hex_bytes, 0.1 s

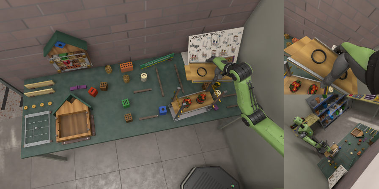R 368 913 514, -12 99 4, -13 -5 99, 96, tips 18 -17 121, 21 111 121, 4 109 125, -12 109 122. Base. Camera 1381, -1 92 38, 100 1 0

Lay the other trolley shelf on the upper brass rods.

7FA8027FE800800800000800800800800800800800800800800800800800800800
